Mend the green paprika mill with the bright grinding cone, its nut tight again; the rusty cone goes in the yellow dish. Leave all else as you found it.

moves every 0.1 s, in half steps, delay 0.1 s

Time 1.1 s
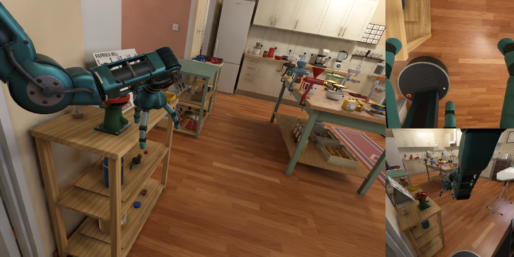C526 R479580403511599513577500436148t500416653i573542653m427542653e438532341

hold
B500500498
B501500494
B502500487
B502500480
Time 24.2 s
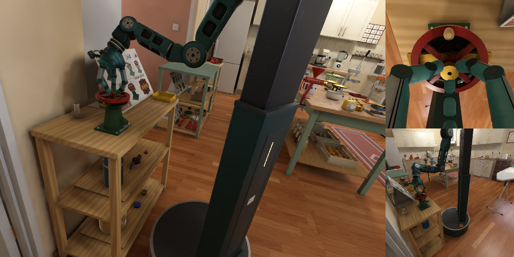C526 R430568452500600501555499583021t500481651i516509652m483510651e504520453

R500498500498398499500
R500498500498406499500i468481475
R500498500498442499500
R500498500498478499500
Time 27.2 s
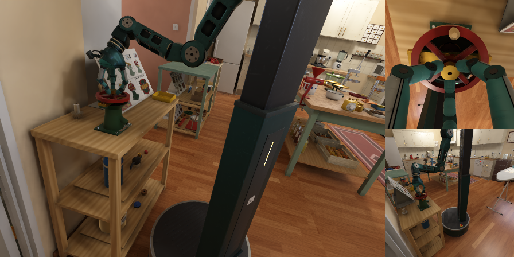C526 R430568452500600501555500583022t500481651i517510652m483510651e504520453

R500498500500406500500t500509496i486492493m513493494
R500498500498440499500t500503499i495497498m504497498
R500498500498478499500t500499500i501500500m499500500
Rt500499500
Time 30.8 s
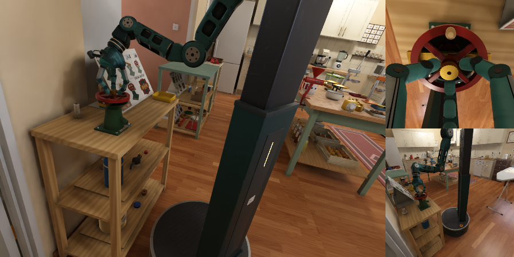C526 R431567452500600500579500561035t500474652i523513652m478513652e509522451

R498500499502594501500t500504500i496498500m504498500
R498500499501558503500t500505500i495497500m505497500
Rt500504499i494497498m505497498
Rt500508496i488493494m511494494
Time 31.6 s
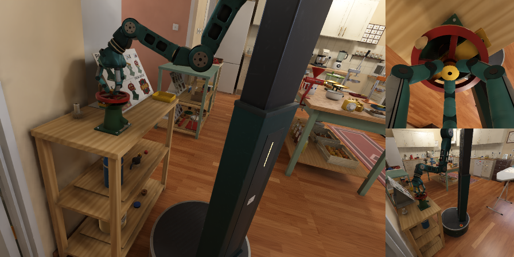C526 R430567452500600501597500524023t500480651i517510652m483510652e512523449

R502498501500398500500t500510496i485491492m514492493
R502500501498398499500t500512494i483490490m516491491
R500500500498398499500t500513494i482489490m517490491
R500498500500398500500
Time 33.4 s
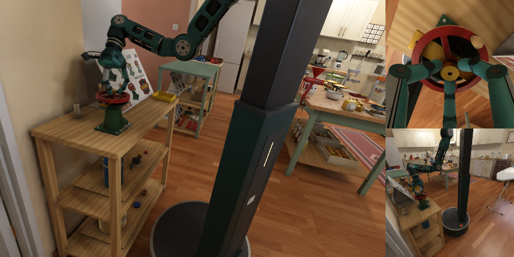C526 R430567452500600500534500594032t500476652i521512653m479512652e502519454

R501500498502602501500
R501500498502602501500t500501501i497498500m503499500
R501500498500602500500t500505500i495497500m504498500
R500500500500596500500m504498500
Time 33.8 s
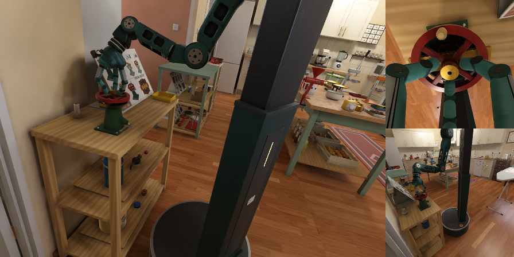C526 R431567452500600500589500545034t500474653i522512653m478513652e511523450

R498500499501558503500t500506500i496498500m504497500
Rt500502499i497498499m503498499
Rt500506497i491495496m508495496
R501500498501492498500t500510495i485491492m514492493
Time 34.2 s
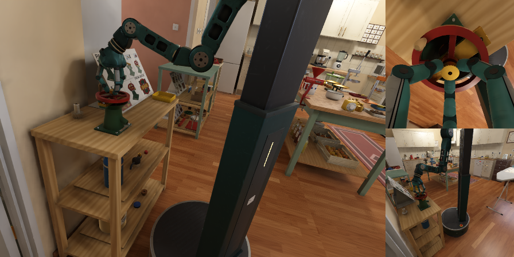C526 R430567452499600500599501511025t500479652i518510653m482511652e513524448

R501500498501456498500t500512495i483490491m516491492
R500500500500420500500t500512495
R500500500498402499500t500512494i483490490m515491491
R500500500498398499500t500513494i482489490m516491491
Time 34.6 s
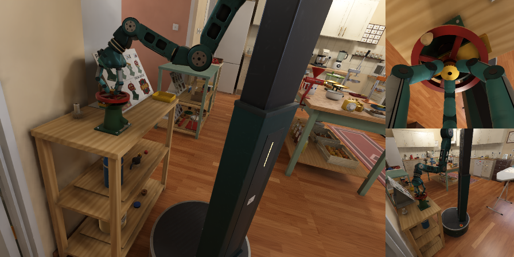C526 R430567452500600501591500541022t500481651i517510652m483510652e511523450

R500500500500398500500
R500498500500398500500
R500500500498398499500
R500500500498406499500t500509496i486492493m512493494
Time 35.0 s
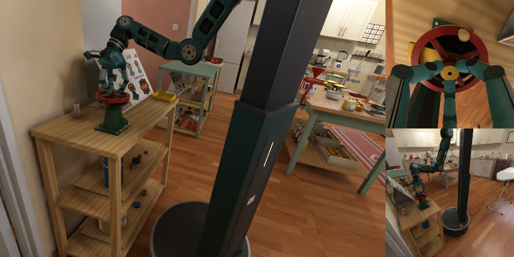C526 R430567452500600501529499596022t500481651i517510652m483510651e498518455

R500498500498442499500t500503499i495497498m504497498
R500498500500478500500t500499500i501500500m499500500
R500500500500496500500t500499500i501501500
R500500500500508500500t500498500i501501500m499501500
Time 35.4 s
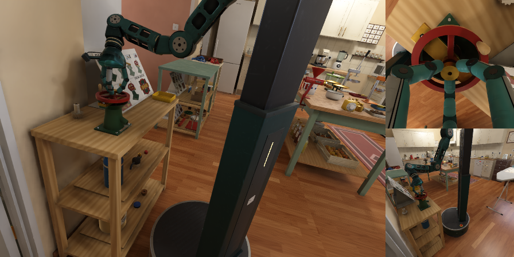C526 R430567452500600500493500600025t500479652i518510652m482511652e494515455

R500500500500544500500t500498500i502501500m498501500
R500500500500582500500t500495500i505503500m496502500
R502500501500600500500m496502500
R502500501500602500500
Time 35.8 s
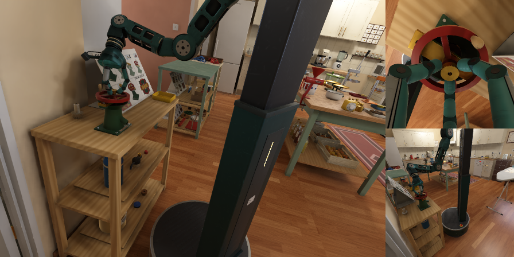C526 R430567452500600500533500594032t500476652i521512652m479512652e501519454

R501500498500602500500t500498501
R501500498502602501500t500501501i497498500m502499501
R501500498502602501500t500504501i496497500m503498501
R499500497501594503500t500505500i495497500m504498500
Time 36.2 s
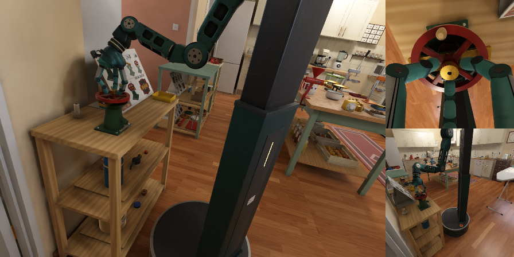C526 R431567452501600500585499553036t500474653i523513653m477513652e509522451

R498500499501558503500t500506500i495497500m505497500
Rt500503498i496498498m505497498
Rt500507497i491495496m510494496
R501500498500492500500t500510495i487493493m513492493
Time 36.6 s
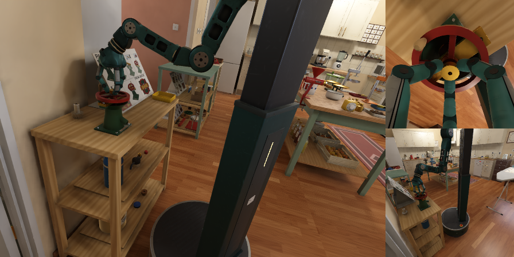C526 R430567452499600500599501511025t500480652i518510652m482510652e513524448

R501500498500456500500
R502498501501420498500
R502498501501402498500t500509496i487492493
R500498500498398499500t500511495i485491492m514492492
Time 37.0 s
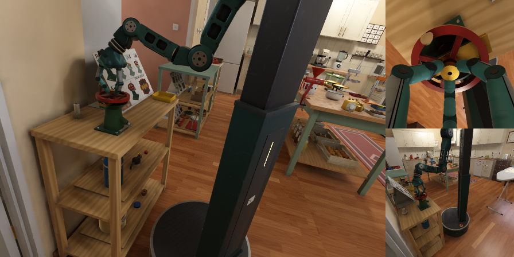C526 R431567452500600501587500549022t500481651i517510652m484510652e509522451

R500498500498398499500t500512494i484490491m516491491
R500498500498398499500t500513494i483490490
R500498500498398499500
R500498500498406499500t500509496i487492493m512493493
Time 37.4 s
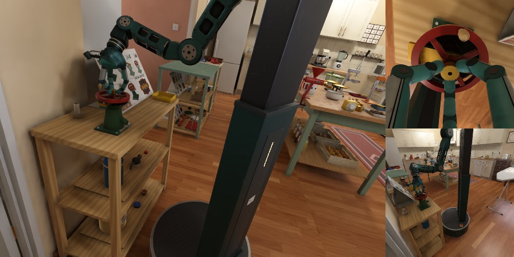C526 R431567452500600501538499592022t500481651i517510652m484509652e501519454

R500498500500440500500t500503499i495497498m504497498
R500498500500478500500t500499500i501500500m499500500
Rt500499500i501501500
R500500500500508500500t500498500i502501500m499501500
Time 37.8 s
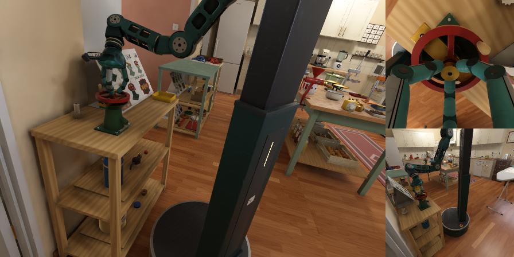C526 R431567452500600500493500600024t500480652i518510652m482510652e494515455

R500500500500544500500t500498500i502501500m498501500
R500500500500582500500t500496500i503502500m497502500
R500500500500600500500
R502500501500602500500m497502500
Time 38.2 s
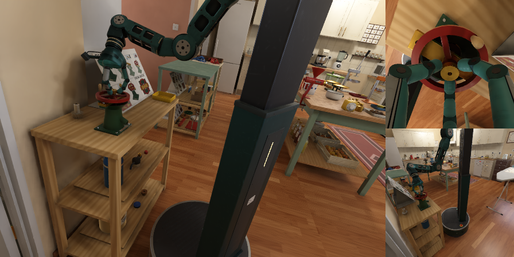C526 R430567452500600500524500597030t500477652i520512652m480511652e499518455

R503500499501602503500t500498500i502501500
R501500498502602501500t500501501i498499501m502499501
R501500498500602500500t500503501i497498501m504498501
R498500499499594502500i496498500m504498500
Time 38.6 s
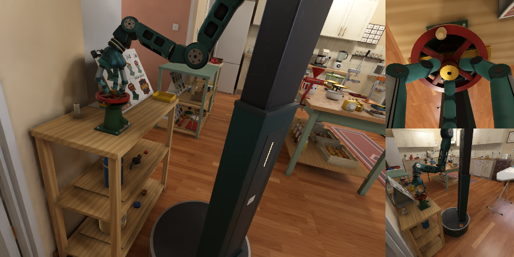C526 R431567452501600500589499545033t500475652i522512653m478512653e511523450

R499500497501558503500t500505500i495497500m504497500
Rt500504499i494497498m506497498
Rt500509496i488493494m512493494
R500500500500490500500t500509496i486492493m513492493
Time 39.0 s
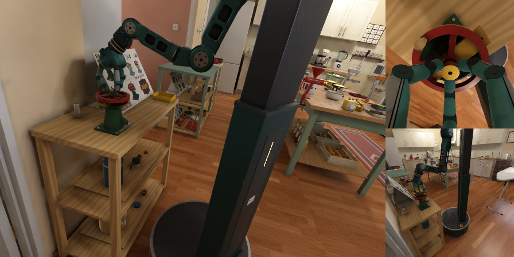C526 R430567452499600500599501511024t500480652i518510653m483510653e513524448

R500500500501456498500i488493494m512493494
R502500501501420498500t500508496i487493493m512493494
R502500501500402500500
R500500500498398499500t500510495i486492492m514492492
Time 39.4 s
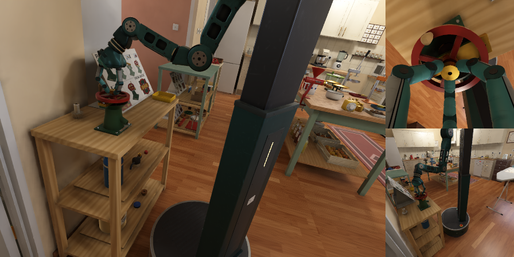C526 R431567452500600501591500541022t500481652i517510652m484509652e511523450

R500500500498398499500t500512494i484491491m516491491
R500498500498398499500t500513494i482489490m517490490
R500498500500398500500
R500498500500406500500
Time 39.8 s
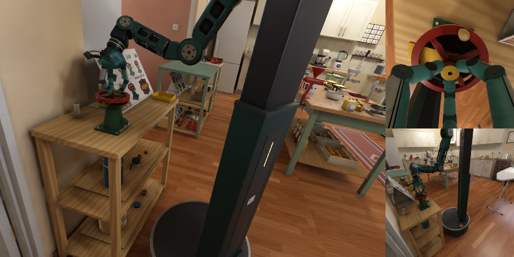C526 R431567452500600500538500592022t500481651i517510652m484509652e501519454

R500498500498442499500
R500498500498478499500
hold
Rt500508497i488493494m512493494
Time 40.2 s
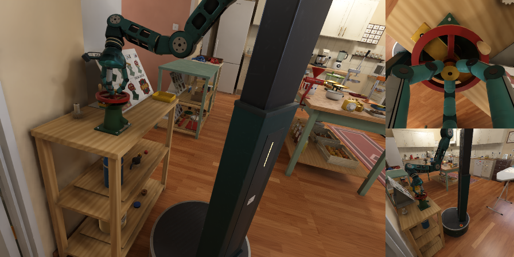C526 R431567452500600500493500600021t500481651i517510652m484509652e494515455

Rt500506498i491494496m509495496
Rt500502499i497498499m503498499
Rt500500499i500500499m500500499
Rt500499500i501500500m499500500
R500500500500508500500t500498500i501501500m499501500
R500500500500544500500t500498500i502501500m498501500
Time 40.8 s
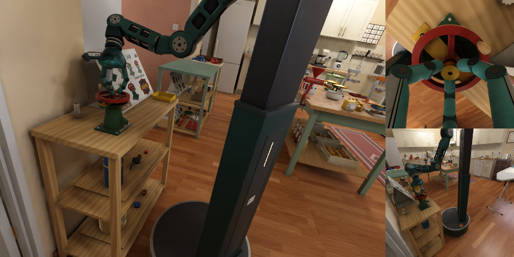C526 R431567452500600500496500600026t500479652i519511652m482511652e494515455

R500500500500582500500t500495500i504502500m495503500
R500500500500598500500i504502500m495503500
R503500499502602501500
R503500499502602501500t500498501i502501500
